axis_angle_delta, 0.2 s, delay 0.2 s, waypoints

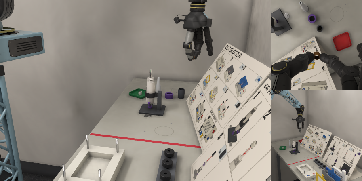R 544 -592 1033, -1 1 -100, 98 -22 -1, 11, tips 0 -18 175, 30 99 175, 0 16 178, -30 102 173. Base. Camera -500 -879 1250, 83 45 -34, 48 -88 0

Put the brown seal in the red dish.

position: 5.7 -1.8 -0.4; rotation: -0.02 -0.10 -1.00 5.0; gripper: 0.0; thumb: 0.0 0.8 -0.3; index: 0.0 -0.3 0.1; middle: 0.0 -1.3 -0.5; ring: 0.0 -0.1 0.0
base: 0.0 0.0 0.0
